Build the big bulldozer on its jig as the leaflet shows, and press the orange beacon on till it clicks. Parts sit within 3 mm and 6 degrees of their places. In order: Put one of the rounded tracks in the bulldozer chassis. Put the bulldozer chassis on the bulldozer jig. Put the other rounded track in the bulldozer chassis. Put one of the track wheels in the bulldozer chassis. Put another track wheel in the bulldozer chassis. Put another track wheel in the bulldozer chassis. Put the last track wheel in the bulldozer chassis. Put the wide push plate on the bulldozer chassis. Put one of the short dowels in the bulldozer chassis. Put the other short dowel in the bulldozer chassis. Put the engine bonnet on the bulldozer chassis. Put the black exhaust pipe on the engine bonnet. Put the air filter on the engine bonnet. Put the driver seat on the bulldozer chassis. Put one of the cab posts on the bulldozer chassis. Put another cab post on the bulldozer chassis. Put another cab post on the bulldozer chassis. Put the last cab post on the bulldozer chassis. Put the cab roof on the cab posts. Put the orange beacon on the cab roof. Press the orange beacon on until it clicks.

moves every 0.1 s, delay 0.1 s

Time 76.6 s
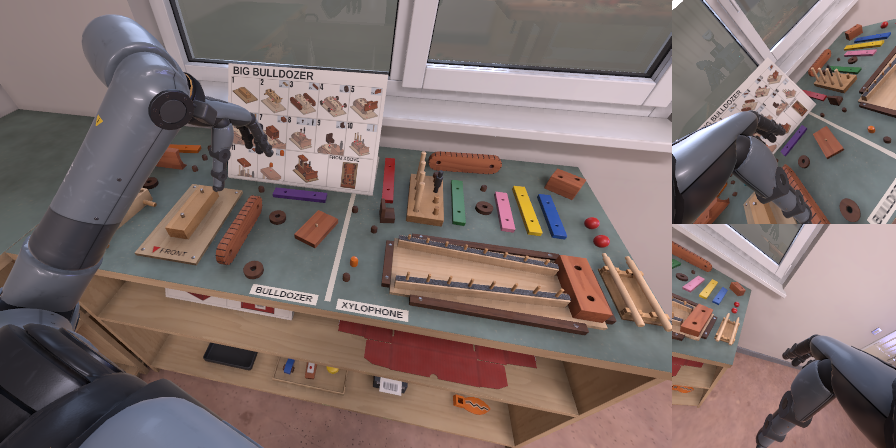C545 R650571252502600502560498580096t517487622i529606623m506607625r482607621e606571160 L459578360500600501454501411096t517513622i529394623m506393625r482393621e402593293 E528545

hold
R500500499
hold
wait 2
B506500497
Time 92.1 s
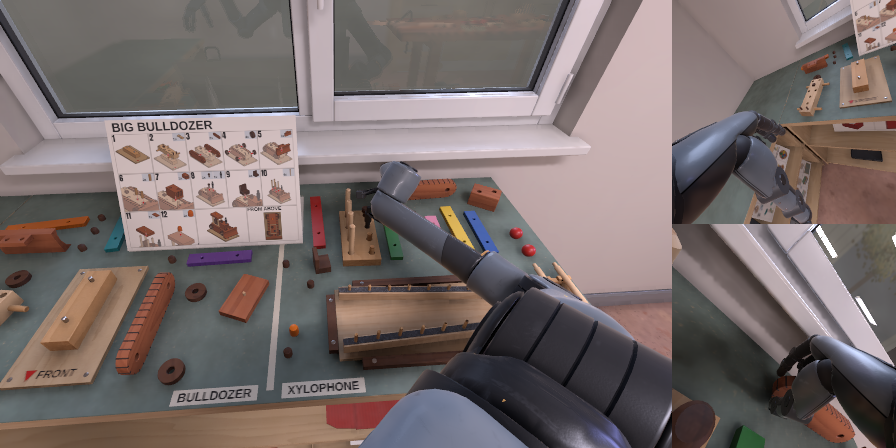C542 R538631428517593533499467594018t517522624i526570625m506543575r487540567e575601310 L361579229499600500570501429096t517513622i529394623m506393625r482393621e407594154 E456542

R505499500
R503499500
hold
hold
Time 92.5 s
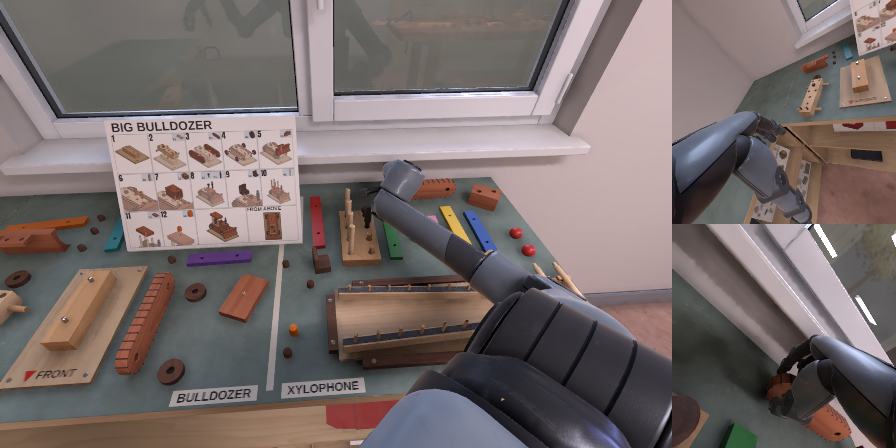C542 R539631428517593533499467594018t517522624i526570625m506543575r487540567e575600310 L361579229499600500570501429096t517513622i529394623m506393625r482393621e407594154 E456542

Rt500503500i500497500
Rt500505500i500495500
R500500500
Rt500505500i500495500
Rt500504500i500495500
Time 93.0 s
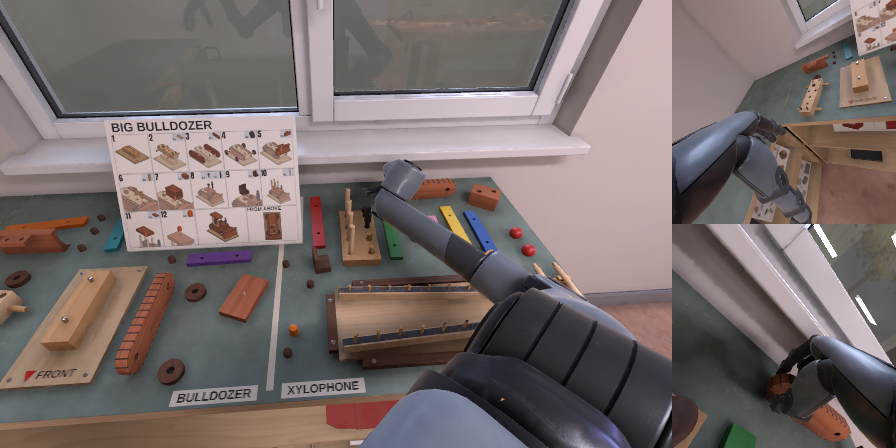C542 R539631428517593533499467594011t517527624i525565625m506543575r487540567e575601310 L361579229499600500570501429096t517513622i529394623m506393625r482393621e407594154 E456542

Rt500504500i500495500
Rt499500500i500495500
Rt500505498i500495498m500500499r500500499
Rt501515495i499486494m500500497r500500497
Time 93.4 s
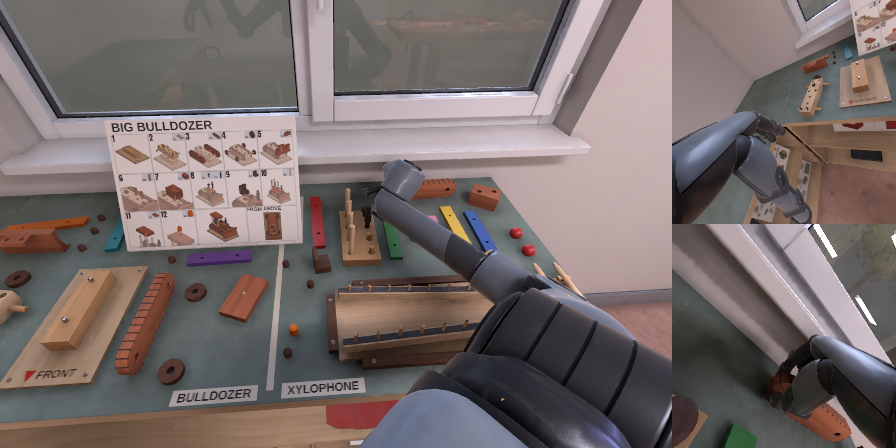C542 R539631428517593533499467594008t517528624i525562626m506543575r487540567e575601310 L361579229499600500570501429096t517513622i529394623m506393625r482393621e407594154 E456542

Rt503525491i498478490
Rt503526491i498477490m500500497r500500497
Ri498478490m500500497r500500497
Rm500500497r500500497
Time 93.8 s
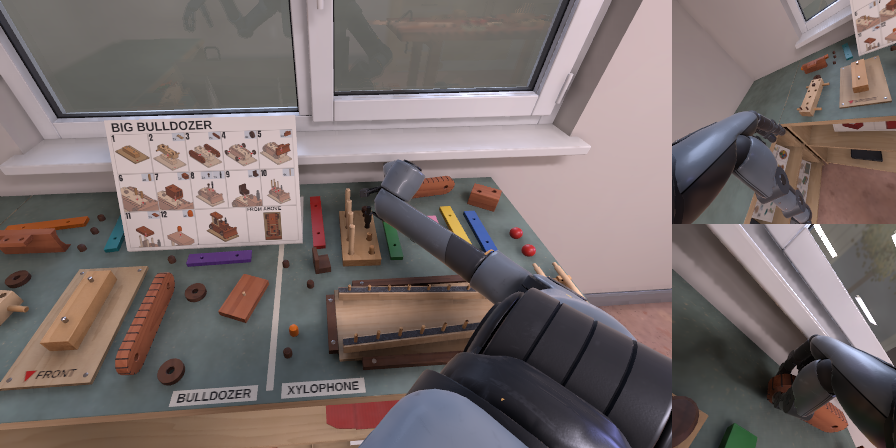C542 R539631428517593533499467594004t514531623i525559624m506543572r487540564e575601310 L361579229499600500570501429096t517513622i529394623m506393625r482393621e407594154 E456542

Rt507525491m500500497r500500497
Rm500500497r500500497
hold
R501499496499502501500m500500497r500501497
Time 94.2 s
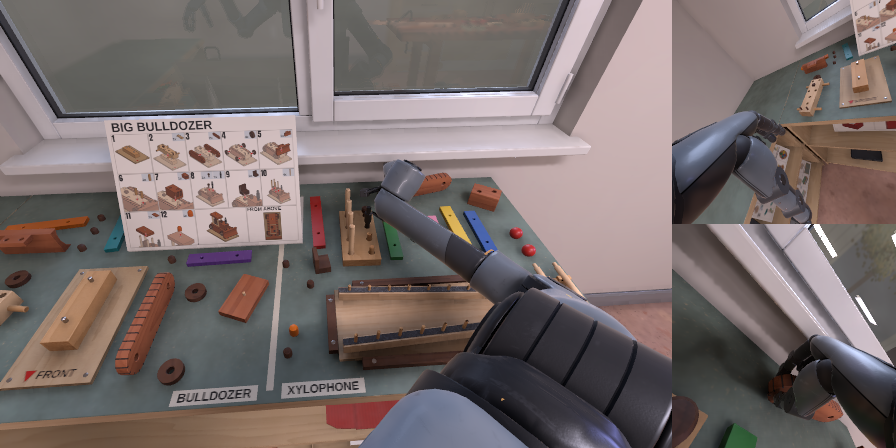C542 R539631428517593533499467594004t514531623i525559624m506544568r487540560e575601310 L361579229499600500570501429096t517513622i529394623m506393625r482393621e407594154 E456542

R501499492498504501500
R502500489497506501500
R502500488496507501500t509525490m500501498r500501499e501500499
R502500487495508501500
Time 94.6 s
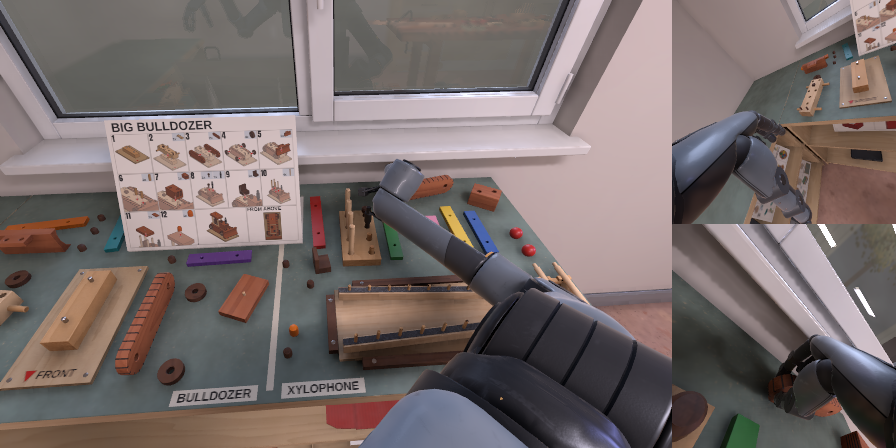C542 R540631424518594527508471595003t513532623i525559624m506544565r487541558e576601309 L361579229499600500570501429096t517513622i529394623m506393625r482393621e407594154 E456542

R502499487496508501500
R501499489497507501500
R501499491497505501500
hold
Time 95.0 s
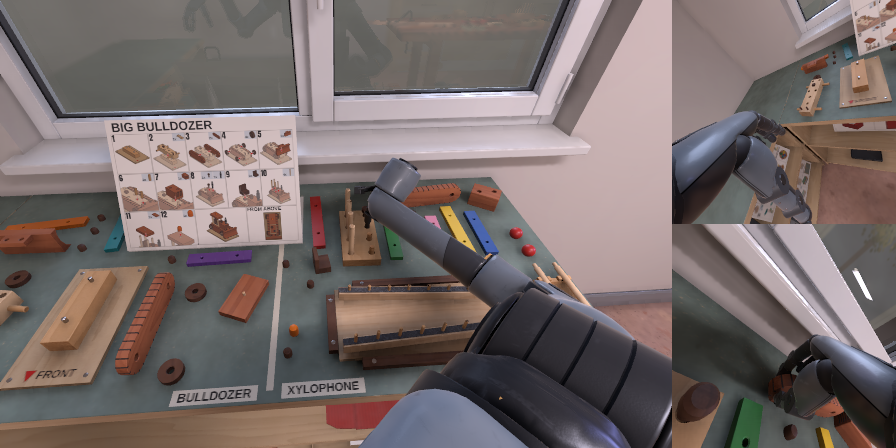C542 R541631418519596521517476595004t514532623i525559624m506545564r487542557e575602308 L361579229499600500570501429096t517513622i529394623m506393625r482393621e407594154 E456542

Rt510524491m500500499r500501499
R500500500
hold
hold
